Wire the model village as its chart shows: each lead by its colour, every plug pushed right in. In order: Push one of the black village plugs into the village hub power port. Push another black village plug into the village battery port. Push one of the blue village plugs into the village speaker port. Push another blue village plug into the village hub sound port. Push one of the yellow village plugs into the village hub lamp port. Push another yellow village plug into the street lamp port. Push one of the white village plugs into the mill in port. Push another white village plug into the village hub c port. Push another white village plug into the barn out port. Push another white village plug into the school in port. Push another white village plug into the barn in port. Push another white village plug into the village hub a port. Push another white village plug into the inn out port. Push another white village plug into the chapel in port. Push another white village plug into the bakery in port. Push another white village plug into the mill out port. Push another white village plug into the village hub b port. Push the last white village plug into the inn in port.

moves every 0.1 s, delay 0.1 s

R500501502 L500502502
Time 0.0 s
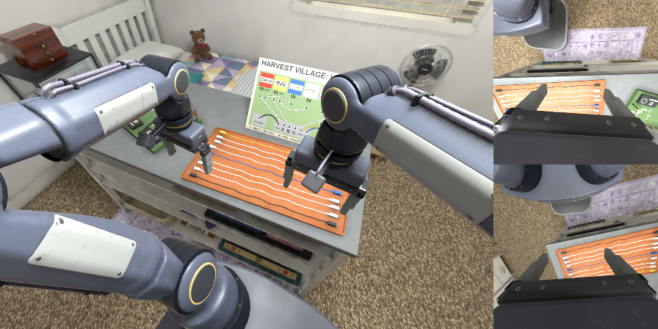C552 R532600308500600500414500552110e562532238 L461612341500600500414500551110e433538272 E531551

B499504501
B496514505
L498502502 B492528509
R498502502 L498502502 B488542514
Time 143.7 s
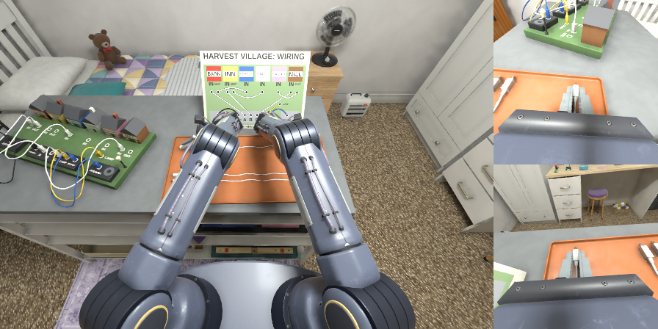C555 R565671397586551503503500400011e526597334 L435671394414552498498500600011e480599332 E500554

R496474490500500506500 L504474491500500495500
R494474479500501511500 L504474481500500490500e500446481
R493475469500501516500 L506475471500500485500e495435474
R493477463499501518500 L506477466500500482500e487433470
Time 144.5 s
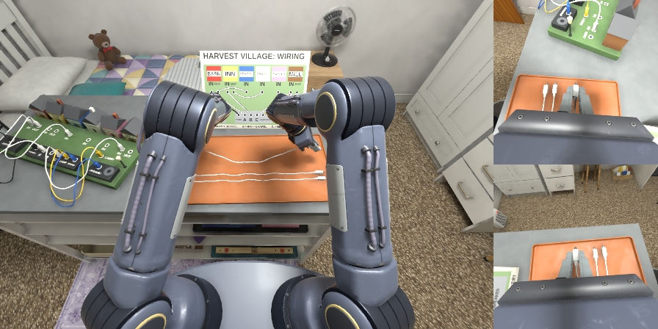C555 R560651375562579502502501400011e539559318 L439651374438579499499500600011e473561316 E500554

R492477461499502520500 L507476464500501480500
R492477461499501520500 L507476464500501481500
R491476460499501520500 L507476463500500481500
R492477462499501519500 L507477465499500482500
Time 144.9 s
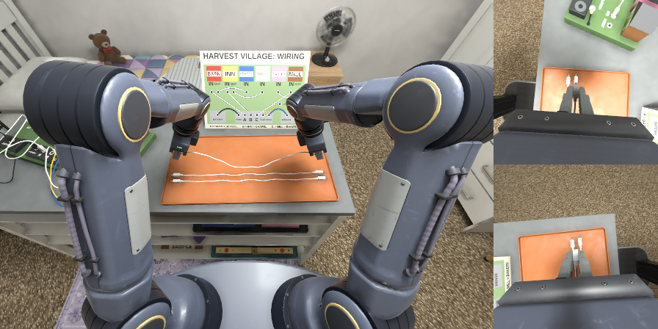C555 R557641358537593501500501400011e554544301 L442640358462593501500499600011e456543299 E500554

R493481469499501516500 L506481471499500484500
R495486479499500512500 L504487480499500488500
R497494490 L502494491
R499499498499500502500
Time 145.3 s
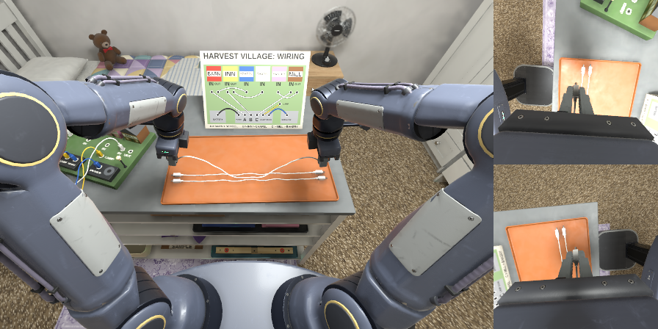C555 R554633346518598501500501400011e566537285 L444633347482598500500500600011e441535285 E500554

L500502501
L499502501500500500500
hold
hold
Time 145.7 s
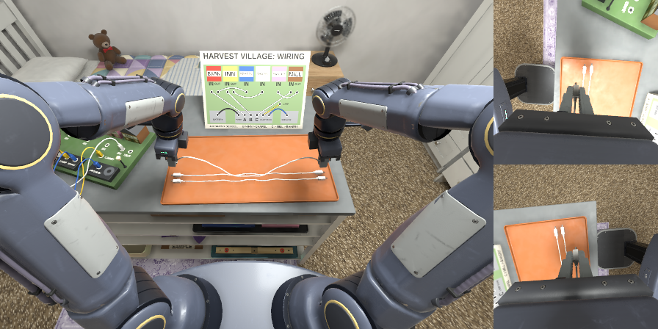C555 R554633346517599500499500400011e566537284 L444633347482598500500500600011e440535283 E500554

hold
hold
B500503500
B501509500
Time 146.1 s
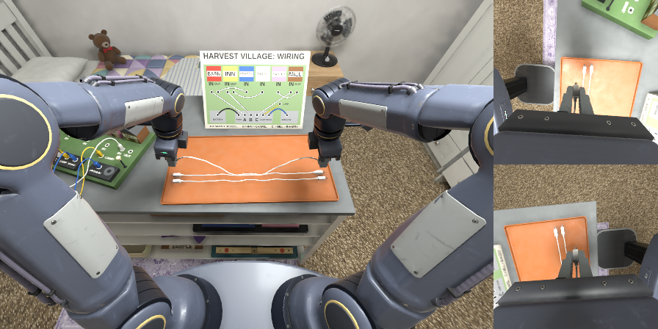C555 R554633346517599500499500400011e566537284 L444633347482598500500500600011e440535283 E500554

R499501501 B501517500
B502524500
B502531499
B503537499
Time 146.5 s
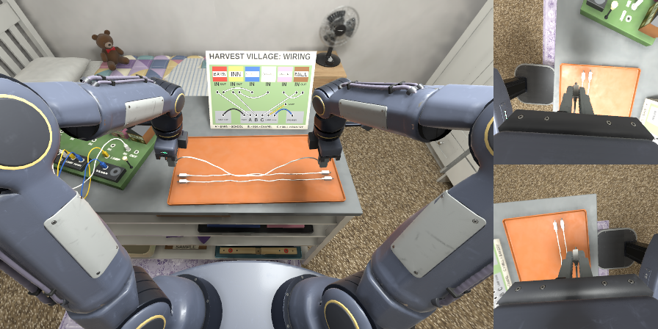C555 R554633346517599500499500400011e567537284 L444633347482598500500500600011e442535283 E500554

B503542499
B504548500
B504554499
B505558499
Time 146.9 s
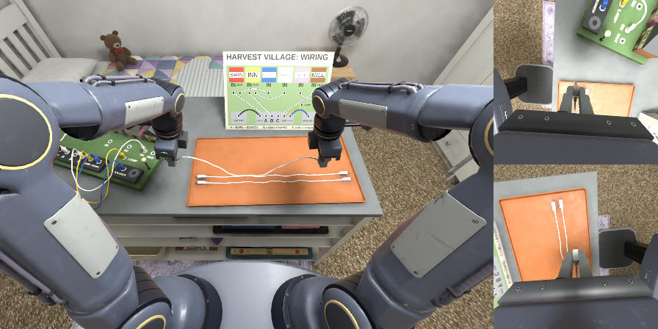C555 R554633346517599500499500400011e569537284 L444633347482598500500500600011e443535283 E500554

B505563499
B505566500
B505570499
B506573499
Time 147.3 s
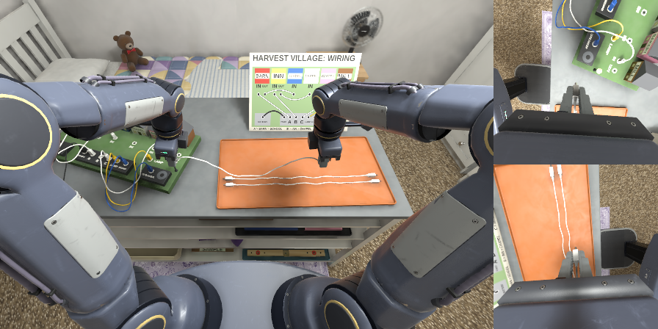C555 R554633346517599500499500400011e570537284 L444633347482598500500500600011e444535283 E500554

B506576499
B506577499
L500501501 B506578499
B506578499
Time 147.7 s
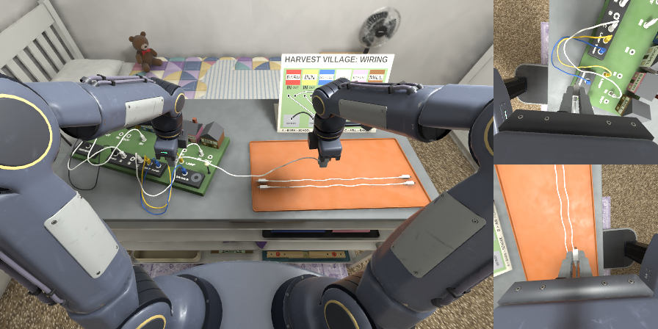C555 R554633346517599500499500400011e570537284 L444633347482598500500500600011e444535283 E500554

B506576499
B506574499
B506574499
B506572499
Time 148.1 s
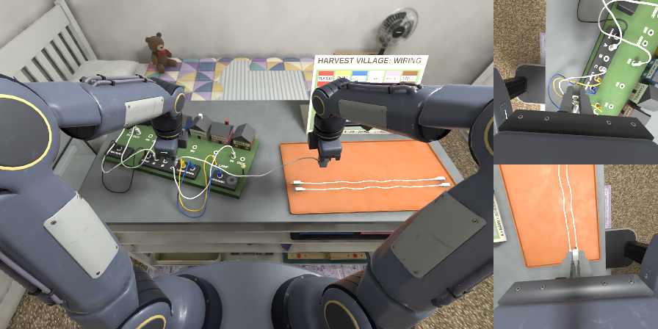C555 R554633346517599500499500400011e566537284 L444632347482598500500500600011e440535283 E500554

B505567499
B505562499
B505560499
B504555499
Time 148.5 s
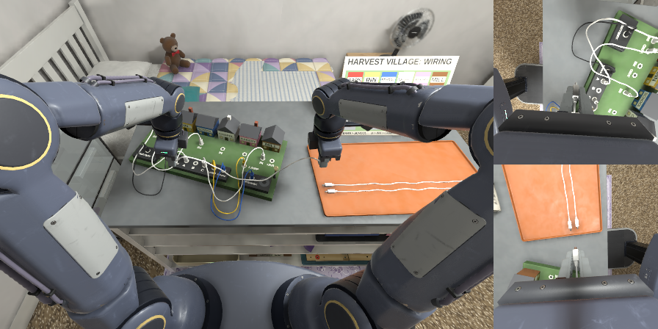C555 R554633346517599500499500400011e569537284 L444632347482598500500500600011e443535283 E500554

B503549499
B503543500
B503538500
B503531500
